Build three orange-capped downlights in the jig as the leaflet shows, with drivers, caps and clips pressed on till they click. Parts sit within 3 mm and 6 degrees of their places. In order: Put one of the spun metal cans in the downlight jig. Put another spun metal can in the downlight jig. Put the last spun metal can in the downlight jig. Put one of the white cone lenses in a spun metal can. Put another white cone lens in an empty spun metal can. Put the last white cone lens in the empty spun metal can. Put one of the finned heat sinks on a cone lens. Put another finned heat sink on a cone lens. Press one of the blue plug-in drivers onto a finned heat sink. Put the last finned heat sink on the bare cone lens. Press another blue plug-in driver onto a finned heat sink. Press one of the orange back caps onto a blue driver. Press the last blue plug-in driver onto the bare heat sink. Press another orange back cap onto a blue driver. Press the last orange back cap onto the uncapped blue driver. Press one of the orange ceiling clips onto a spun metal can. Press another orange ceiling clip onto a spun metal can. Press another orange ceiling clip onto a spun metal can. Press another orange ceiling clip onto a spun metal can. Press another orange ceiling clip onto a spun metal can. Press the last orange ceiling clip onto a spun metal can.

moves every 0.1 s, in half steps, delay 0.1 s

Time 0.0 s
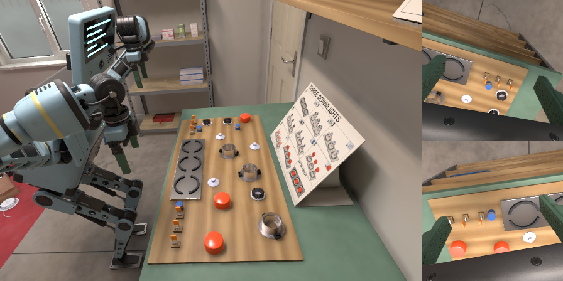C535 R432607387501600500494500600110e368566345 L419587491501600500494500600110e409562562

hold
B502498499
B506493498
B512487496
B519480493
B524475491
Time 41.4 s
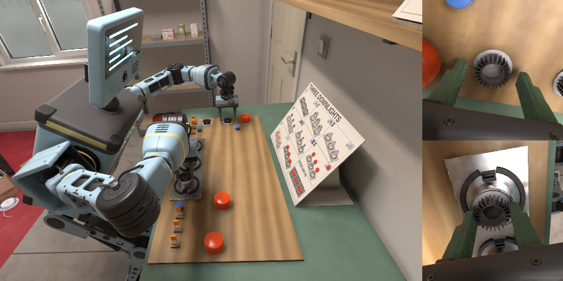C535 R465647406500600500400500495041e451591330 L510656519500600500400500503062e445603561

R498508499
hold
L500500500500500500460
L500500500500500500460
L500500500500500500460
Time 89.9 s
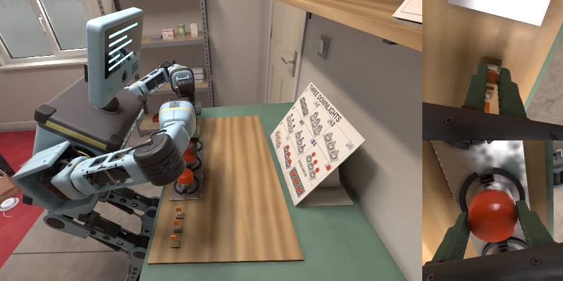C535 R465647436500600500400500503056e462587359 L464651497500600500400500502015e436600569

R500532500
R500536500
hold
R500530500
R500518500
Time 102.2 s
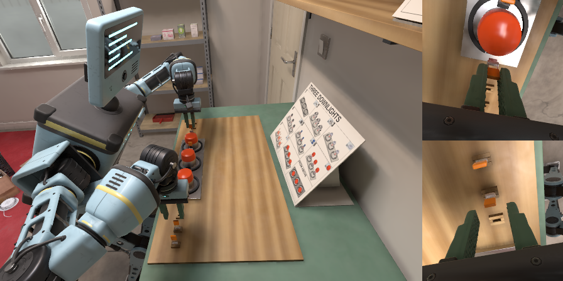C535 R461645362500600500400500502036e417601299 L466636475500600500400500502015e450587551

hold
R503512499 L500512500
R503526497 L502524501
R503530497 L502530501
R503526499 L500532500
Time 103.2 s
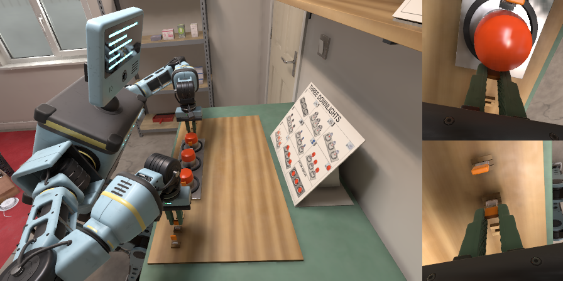C535 R461652362500600500400500503015e417603299 L466647475500600500400500502015e452593552

L500530500
hold
hold
L499518502
L499508502
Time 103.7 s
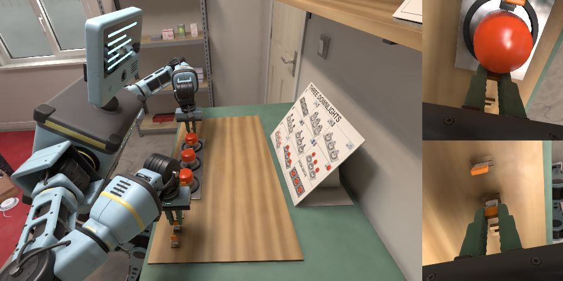C535 R461652362500600500400500503015e417604299 L466647475501600500400501502015e452593552

L500498500
L500490500e499490497
L500490500e496486499
Le497494501
hold
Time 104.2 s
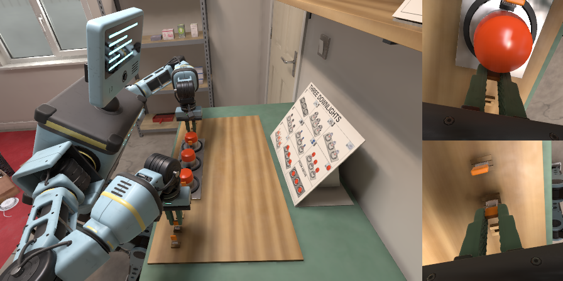C535 R461652362500600500400500503015e417604299 L466646475500600500400500502015e451592551

hold
R502474501 L500504500
R502446507 L500508500
R502434537e532460522 L500506500
R505438570 L500502500500500500513
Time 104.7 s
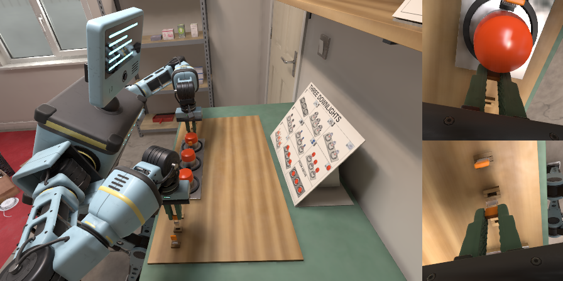C535 R461646362500600500400500503015e418602299 L466647475500600500400500502015e451592551

R507448594
R508458603
R507460605e575452576
R507464605e567450581 L500496500
R507470606500502500500e561454585 L500476500
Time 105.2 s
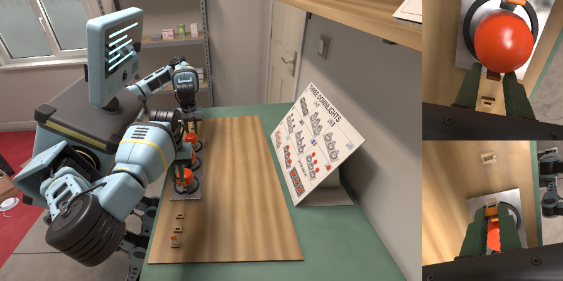C535 R463631390500600500400500503015e438588315 L466647475500600500400500502028e452592551

R507478606e557464590 L501454503
R507498600e550478586 L500436519
R506520585e541492574 L497432539500500500508
R503544550 L494466570
R501554515 L494510595
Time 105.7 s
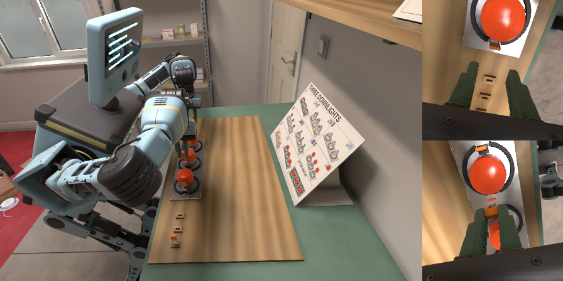C535 R465630416499600499400500503015e453580339 L466633482500600500400500502036e447587554

R500538500 L493528608
L493528608
R500500500 L493528610e411544564
L492530605500500500500e412538551
L494528583
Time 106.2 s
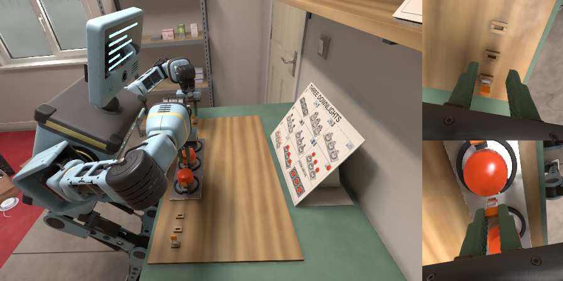C535 R465637417500600500400500503015e455584340 L464640511500600500400500502036e426599574

L497524556
L499516527
L499504508
L500500500
hold
R500502500 L502502501
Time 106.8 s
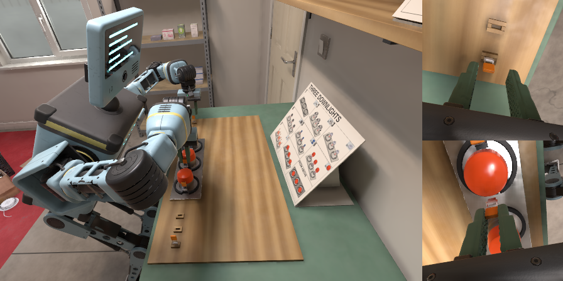C535 R465637416500600500400500503015e455584340 L463645521500600500400500502036e415604580

R499512502 L506514502
R499522502 L508526503
R499530502 L503530503
R500534500 L502526501
R498530499e503508499 L500516500
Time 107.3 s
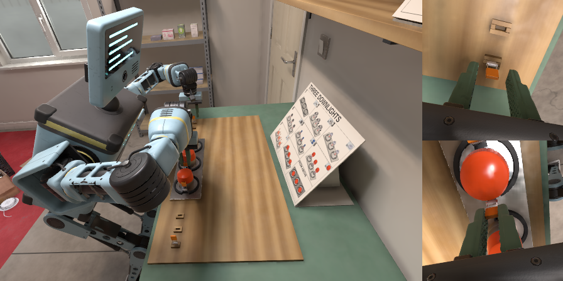C535 R465642417500600500400500503015e456586340 L465650522500600500400500502036e414606580

R500526500 L500508500500500500464
R500524500
R500526500
R500524500
R500530500500498500500
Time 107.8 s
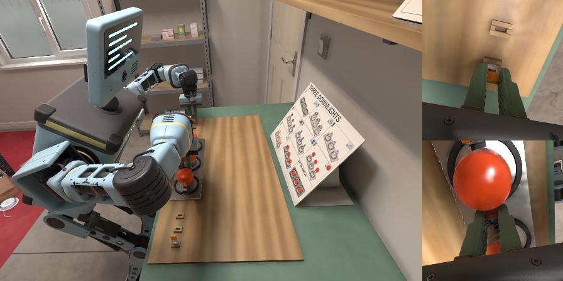C535 R465647417500600500400500503015e457588340 L464651522500600500400500502015e414606580

hold
hold
R501518496
R501508498
R501498498
R501490498
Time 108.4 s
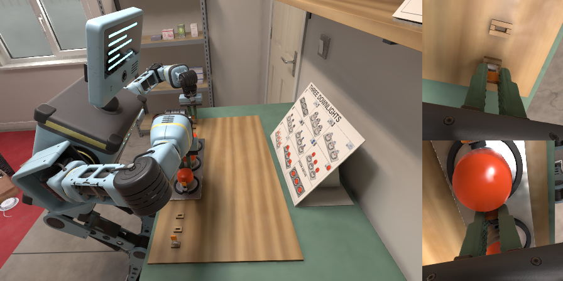C535 R465648417500600500400500503015e457589340 L464652522500600500400500502015e414606580

hold
R500494500
hold
hold
R500504500
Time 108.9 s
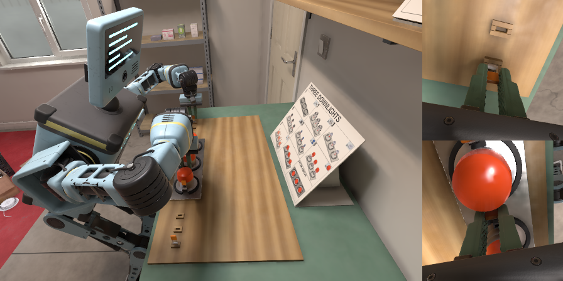C535 R465646417500600500400500503015e457589340 L465651522500600500400500502015e414606580

R500508500 L500496500
R500508500 L501474498
R500504500500500500513 L501450492
L500442460
L500446423e562456469
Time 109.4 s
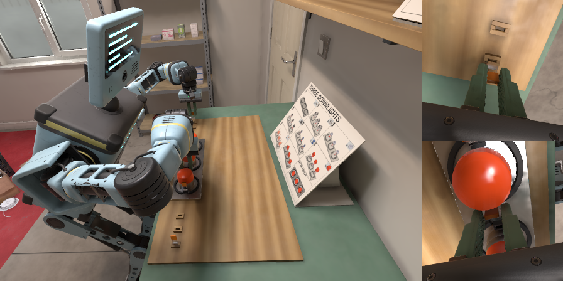C535 R465648417500600500400500503022e457589340 L465646521500600500400500502015e415605580

L501456401e577448455
R501498498 L502464394e581450446
R500482500 L502470393e582456436
R499462497 L502470393e577454428
R500434489e482464491 L500470392e571454421
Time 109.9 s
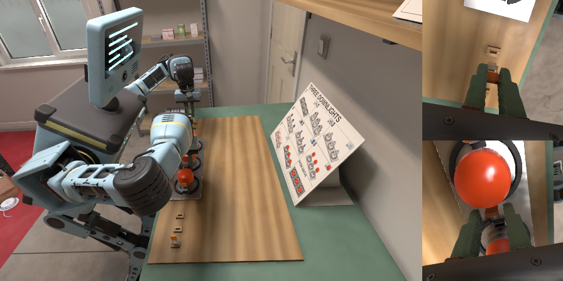C535 R465646417500600500400500503028e457589340 L465634496500600501400500502015e436592566

R499420474e473460480 L499470389e564456415
R496452441e464486447 L501478390e558460408
R495494407500500500508e453514417 L501482390
R495516390 L502486388
R493520387 L502488388
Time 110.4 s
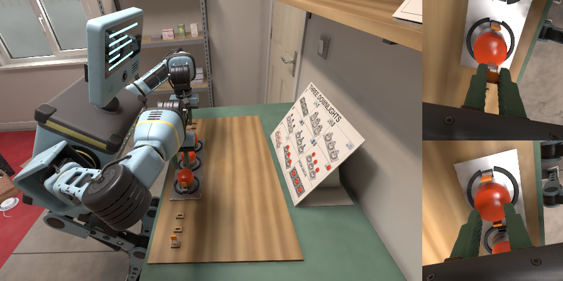C535 R464634401500600500400500503035e448584329 L464627463500600500400500502015e453580542

R493518389 L501488390
R493518389e420536421 L502486388499500497500e521476393
R493518389e415536429 L500490387e514478390
R495518390e414538437 L499500396e511492398
R495520394e414540448 L501540430e513514433
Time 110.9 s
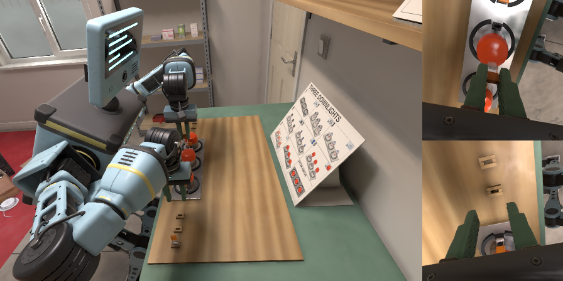C535 R462639373500600500400500503036e427595306 L464624435500600501400500502015e461574512

R496520399e417538458 L501582467e518534466
R496520427 L501588492e518538492
R497520454 L500568500
R499512478 L499536502
hold
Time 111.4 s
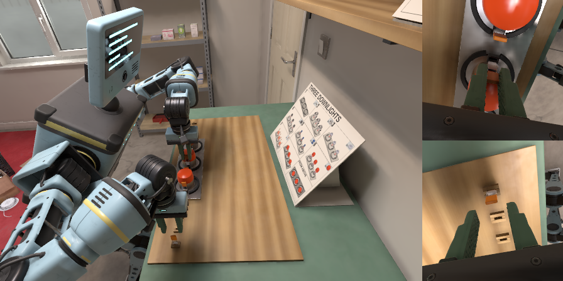C535 R461645350500600500400500503036e408604296 L464642425500600500400500502015e465581502

R499500502500500500500 L500500500
hold
L500500500
hold
R501508498 L500502500
R501520496 L500508500
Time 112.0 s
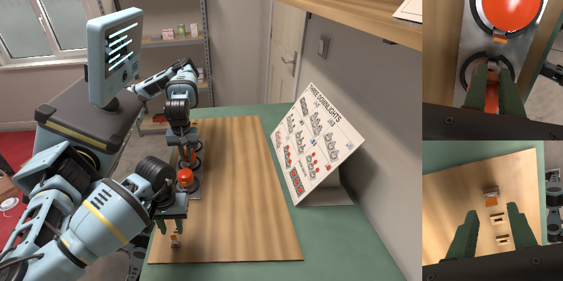C535 R461645350500600500400500503036e408604295 L464642425500600500400500502015e465582502

R499528496 L500514500
R499530497 L500520500
R500522500 L497524501
R500512500 L497526501
R502506501500500500464 L499534502
